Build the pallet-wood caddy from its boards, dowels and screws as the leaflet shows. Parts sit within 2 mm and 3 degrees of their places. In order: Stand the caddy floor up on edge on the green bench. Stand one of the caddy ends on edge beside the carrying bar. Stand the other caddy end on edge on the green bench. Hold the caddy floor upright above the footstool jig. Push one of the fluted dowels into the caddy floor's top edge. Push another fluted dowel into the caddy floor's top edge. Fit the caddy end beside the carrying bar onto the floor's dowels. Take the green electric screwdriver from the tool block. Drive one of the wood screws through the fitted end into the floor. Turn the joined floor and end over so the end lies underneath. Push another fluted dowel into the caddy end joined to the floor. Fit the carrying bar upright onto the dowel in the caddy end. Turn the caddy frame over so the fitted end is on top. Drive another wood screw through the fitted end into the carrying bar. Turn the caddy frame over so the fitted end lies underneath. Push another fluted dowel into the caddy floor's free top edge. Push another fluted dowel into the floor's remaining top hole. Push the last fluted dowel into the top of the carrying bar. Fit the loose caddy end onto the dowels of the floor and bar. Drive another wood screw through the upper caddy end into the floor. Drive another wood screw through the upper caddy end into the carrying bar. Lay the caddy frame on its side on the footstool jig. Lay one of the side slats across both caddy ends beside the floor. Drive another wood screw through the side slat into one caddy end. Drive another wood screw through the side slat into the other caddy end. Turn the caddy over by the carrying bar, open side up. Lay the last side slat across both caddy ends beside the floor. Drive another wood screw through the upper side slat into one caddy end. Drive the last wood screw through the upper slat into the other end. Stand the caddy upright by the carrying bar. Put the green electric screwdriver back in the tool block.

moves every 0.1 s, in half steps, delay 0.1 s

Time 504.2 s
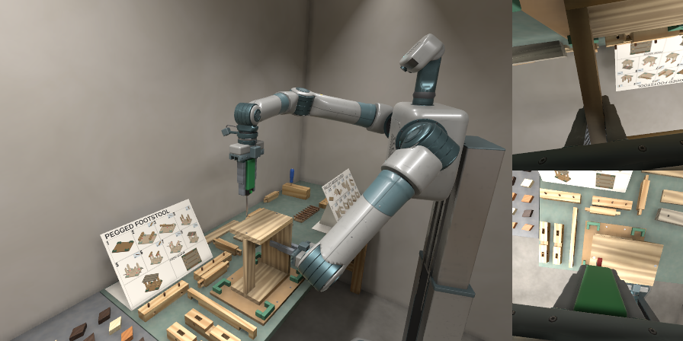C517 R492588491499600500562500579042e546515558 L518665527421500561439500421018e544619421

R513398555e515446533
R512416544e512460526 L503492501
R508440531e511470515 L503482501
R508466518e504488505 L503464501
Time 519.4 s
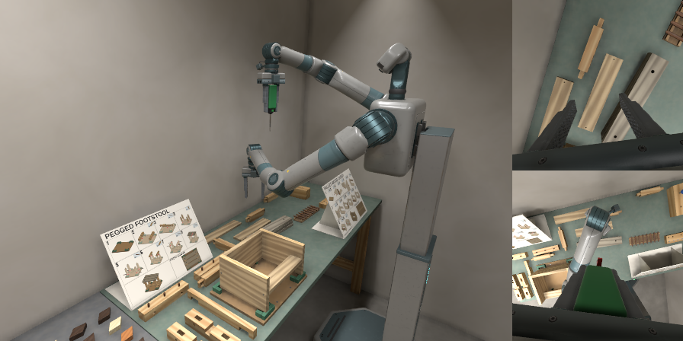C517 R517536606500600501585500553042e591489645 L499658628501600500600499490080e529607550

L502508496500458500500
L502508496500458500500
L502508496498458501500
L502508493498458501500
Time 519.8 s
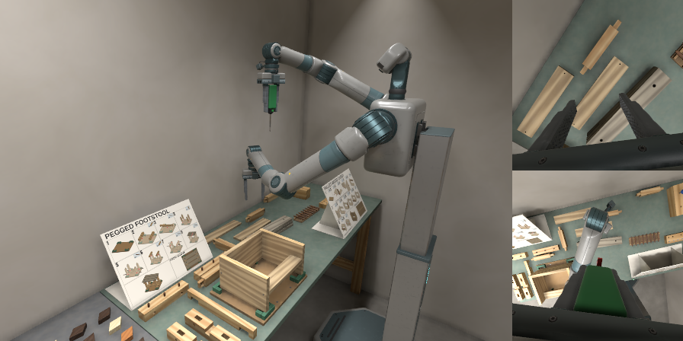C517 R517536606500600501585500553042e591489645 L499660627501600500598499519080e532610551

L504508495500458500500
L504508495500458500500
L504508495500458500500
L502508496498458501500
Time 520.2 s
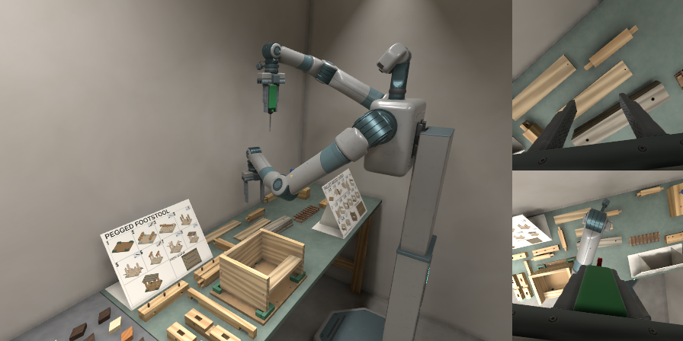C517 R517536606500600501585500553042e591489645 L499662627501600500590499544080e535612551

L502508496500458500500
L501508494500458500500
L502508493500458500500
L504508495500456500500
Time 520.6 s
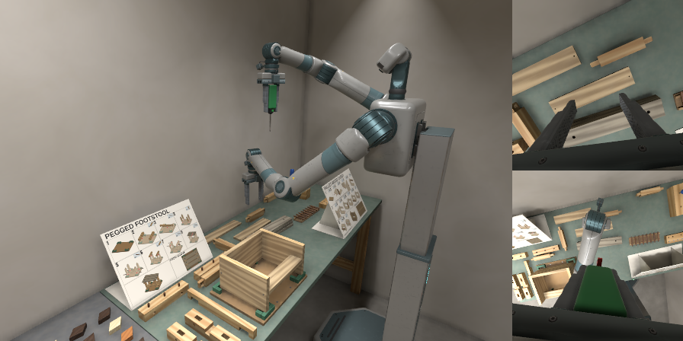C517 R517536606500600501585500553042e591489645 L499663626501600501578499563080e537614551

L504508495500456500500
L502508496498458501500
L502508493498458501500
L502508493498458501500
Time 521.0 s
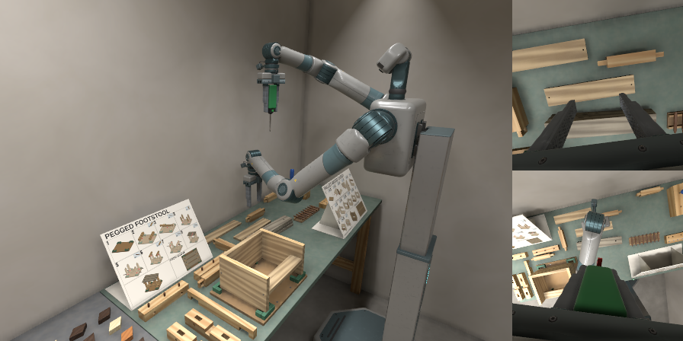C517 R517536606500600501585500553042e591489645 L499665625501600500556499583080e540617553

L504508495500458500500
L502508496500458500500
L502508493500458500500
L502510493500458500500
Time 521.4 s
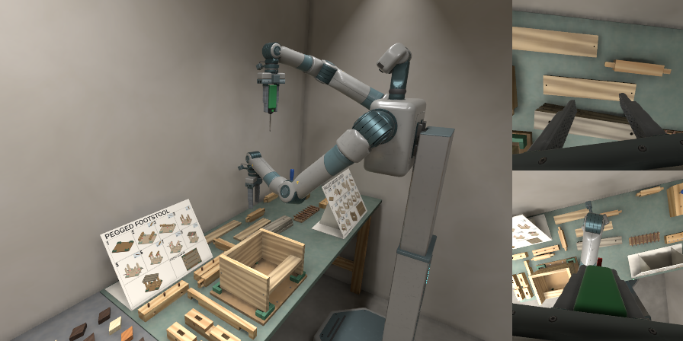C517 R517536606500600501585500553042e591489645 L499667624501600501533499594080e543619553

L502508493500458500500
L504508495498458501500
L502508493498458501500
L502508493498456501500
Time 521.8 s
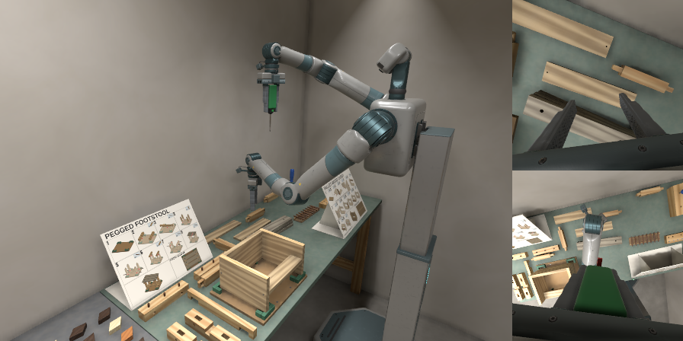C517 R517536606500600501585500553042e591489645 L499669623501600501511499599080e545620554

L502508493500456500500
L504508495500458500500
L504508495501458502500
L502508493500458503500
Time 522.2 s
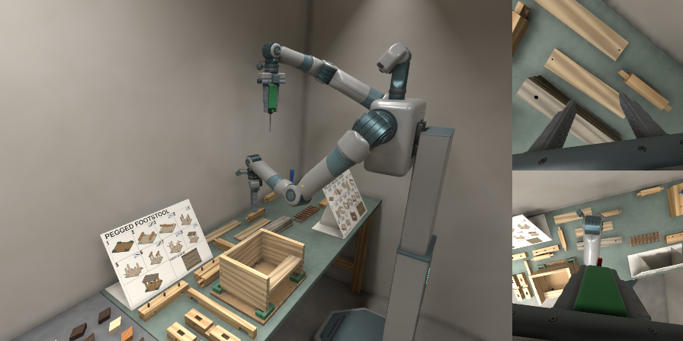C517 R517536606500600501585500553042e591489645 L499671622501600501482499598080e550622556

L502508493498458501500
L502508493500458500500
L502508493500458500500
L502510493500458500500
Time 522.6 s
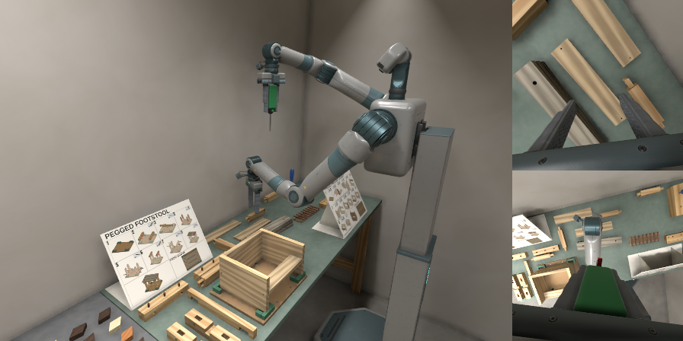C517 R517536606500600501585500553042e591489645 L499673621501600501460500592080e552623557

L502508493498458501500
L502508493498458501500
L502508493498458501500
L502510493500458500500
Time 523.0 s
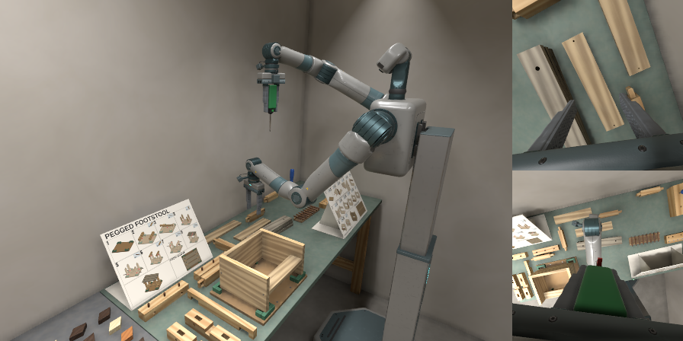C517 R517536606500600501585500553042e590489645 L498674620500600500438500579080e555624558

L504518495500462500500
L504528495500468500500
L502544496498478501500e504502499
L502558496
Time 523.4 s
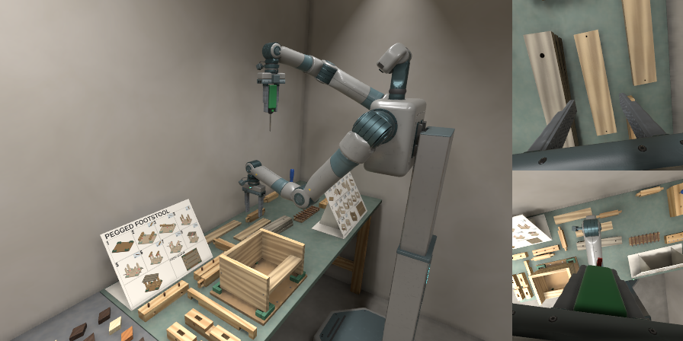C517 R518536606500600501585500553042e590489645 L499680619501600500421500562080e559626560

L503558498
L503546498501498502500
L503526500
hold
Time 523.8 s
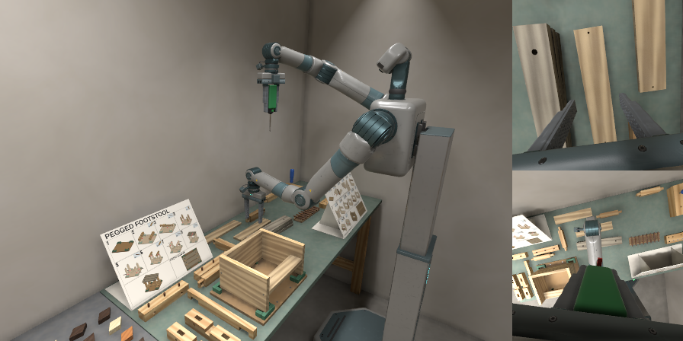C517 R517536606500600501585500553042e590489645 L499689618500600500420500560080e559627559

L503500500
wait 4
L500496500
hold
hold
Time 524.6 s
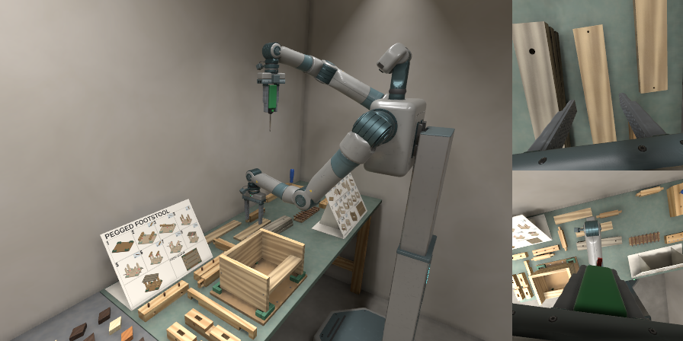C517 R517536606500600501585500553042e590489645 L498689619500600500420500560080e560627558

L502496499
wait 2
L502506499
L502514499
L503528498
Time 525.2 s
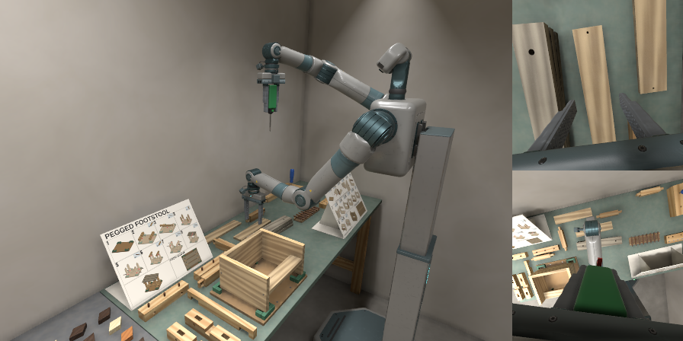C517 R517536606500600501585500553042e590489645 L498690619500600500420500560080e559626559

L503540498
L503544498
L503540498500502500500
L503532500
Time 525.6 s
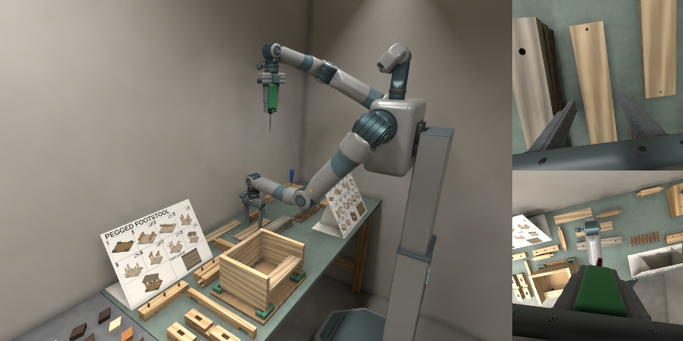C517 R517536606500600501585500553042e590489645 L498697618500600500420500560080e559627558

L503524500
L503516500
hold
hold
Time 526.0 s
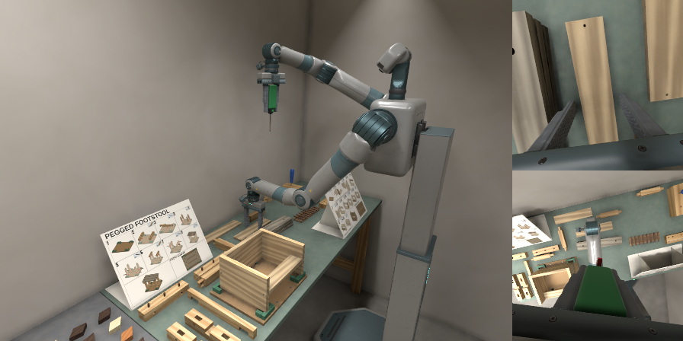C517 R517536606500600501585500553042e590489645 L498701618500600500421500561080e559626559

hold
L503498498500500500460
L503498498500500500460
L502498499500500500460
L503498500500500500490
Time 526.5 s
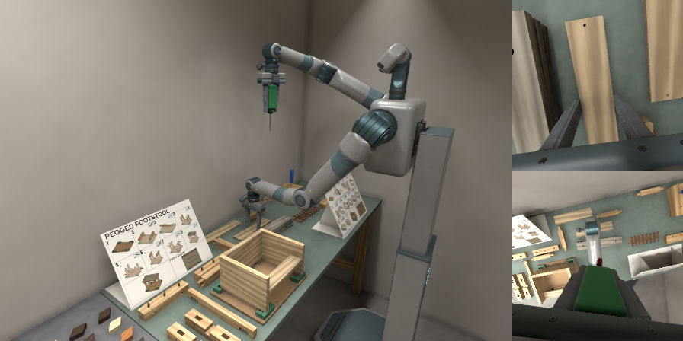C517 R517536606500600501585500553042e590489645 L498701618500600500421500561057e559626559

L503498500500500500490
L503498500500500500490
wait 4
L502494499
L502486499
L502466499498498501500
L503446498
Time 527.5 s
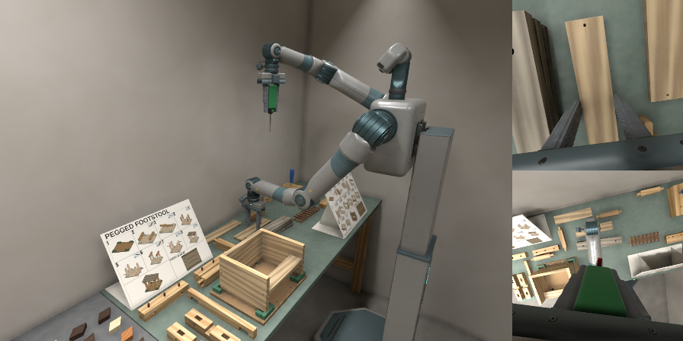C517 R517536606500600500585500553042e590489645 L498700618500600500421500561057e559626559

L502424499500496503500
L498412497502496503500
L485412494506488505500
L473420488509480508500e490500490
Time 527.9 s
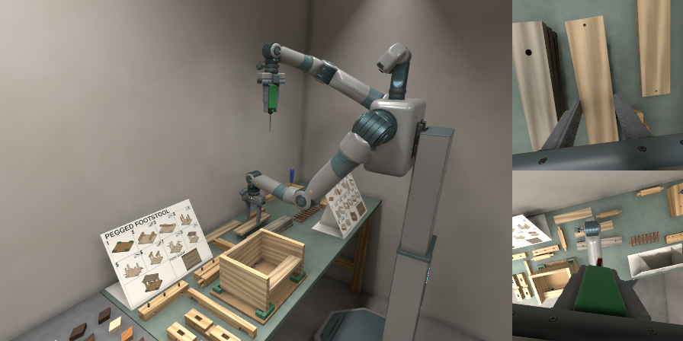C517 R518536606500600501585500553042e591489645 L498688618499600501419498559057e560627558

L460432480513472513500
L452438477515466516500
L448444469518464517500
L449444466518462517500
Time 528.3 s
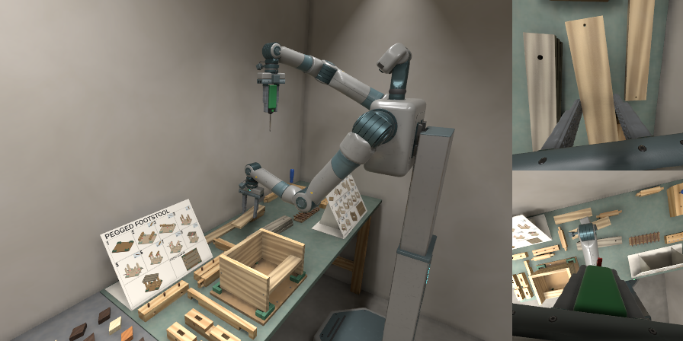C517 R517536606500600500585500553042e590489645 L490676615490599508411488544057e560629555

L448444459517462515500
L447444457517460515500
L448446452515460513500
L447446447515460513500
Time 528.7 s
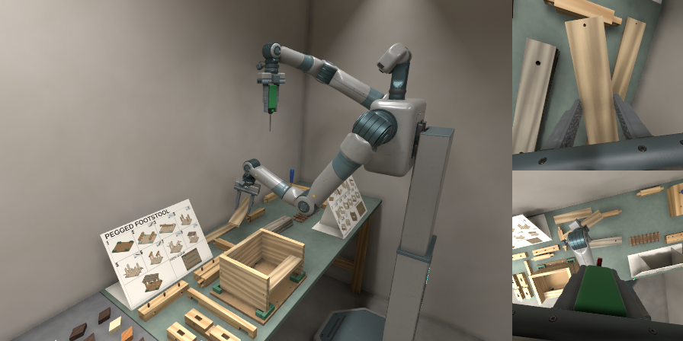C517 R517536606500600501585500553042e590489645 L482668609480597514405477523057e561630553

L446446443514460512500
L448446439516460511500e487498487
L448448436515458509500e485496487
L449448433515458509500
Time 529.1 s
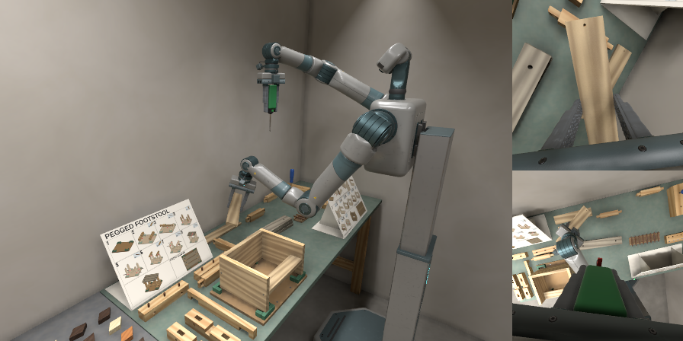C517 R517536606500600501585500553042e590489645 L471658598469593517405469494057e560631550

L446450430512458509500
L447450427510458507500
L448452426512458506500
L450454425512458506500
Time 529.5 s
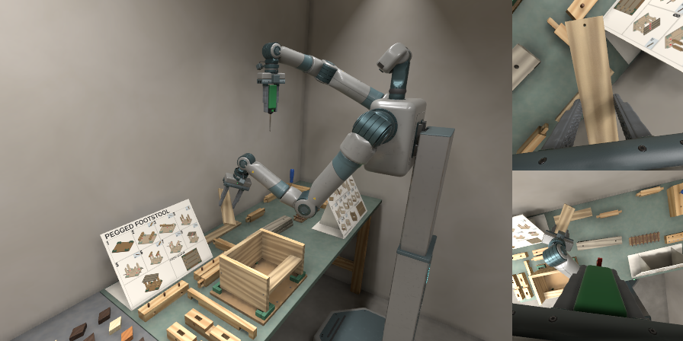C517 R517536606500600501585500553042e590489645 L462651587461591516410467471057e558630549

L452456424511458504500e469486496
L453458423511456504500e466484496
L456460420510456503500
L458462419510456503500
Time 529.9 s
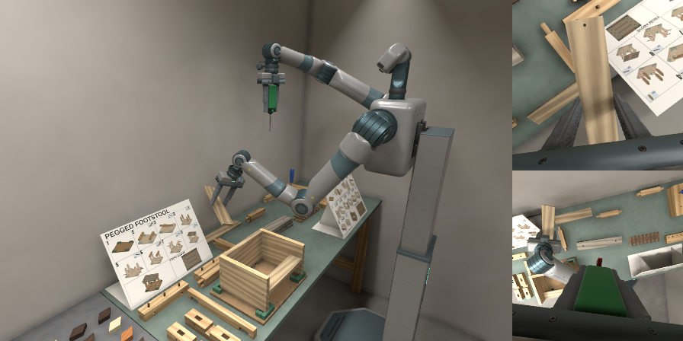C517 R517536606500600501585500553042e591489645 L453644574456589512422468447057e554628549

L461464419510456503500
L466468420508456501500
L471470419508458501500e468480494
L476472420510458500500e472476509
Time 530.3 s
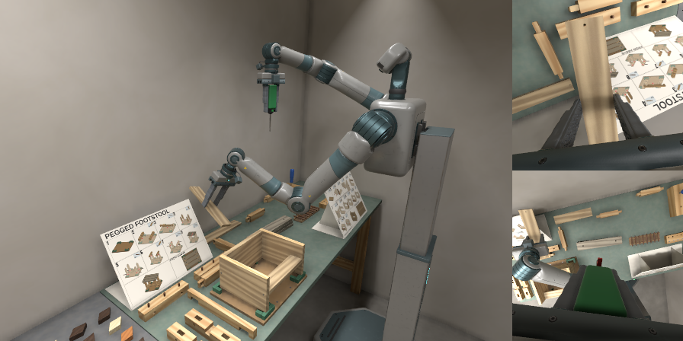C517 R517536606500600501585500553042e591489645 L446638559452588505439471426057e549625549

L481476419510456500500e479470531
L487478421509456498500e483460556
L496482422508456497500e484454565
L504484426508456497500e484450565
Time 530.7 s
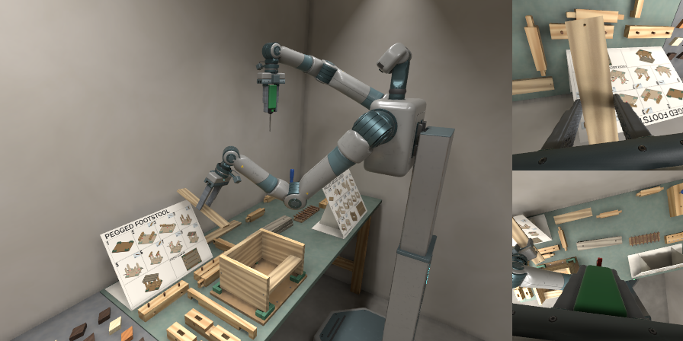C517 R517536606500600501585500553042e591489645 L441634545453588498461477411057e545621553

L512488427509456495500e484454555
L518492428509456495500e484454548
L528496428511456494500e486458541
L535496430511456494500e488466530
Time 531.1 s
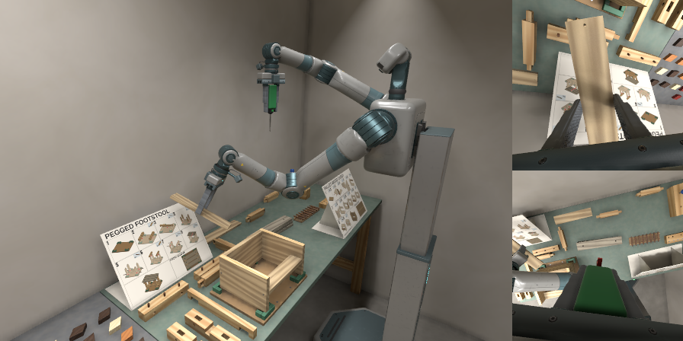C517 R517536606500600500585500553042e591489645 L443633531457590491488484402057e542611564

L546500435511458494500e489464531
L554504439511458491500e491468527
L561504441511458491500e492468529
L570508444511458489500e492464529
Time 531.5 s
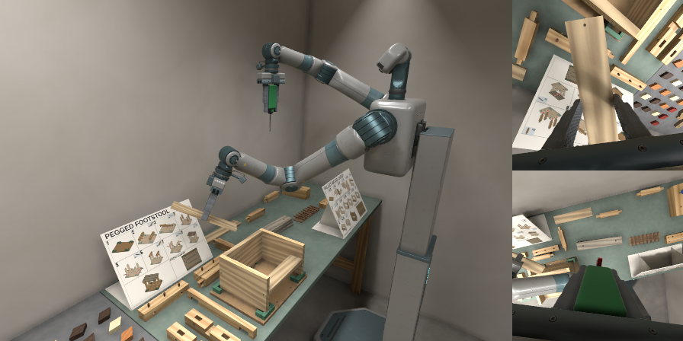C517 R517536606500600501585500553042e591489645 L450634519463592487513492401057e541606569

L578510448511458489500e493462533
L586512451513458487500e492454536
L594514455513458487500e493456533
L602514459515458486500e490452533
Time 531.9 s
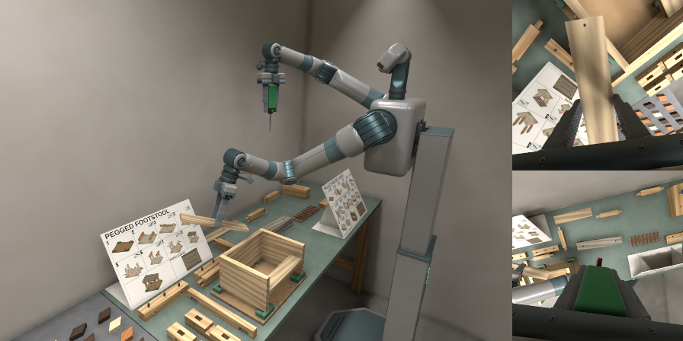C517 R517536606500600501585500553042e591489645 L463636510473595487537498407057e540599575

L610516463515458483500e487446533
L617516468515460483500e485444529
L623516473514460482500e484444525
L627516478515460481500e481444522
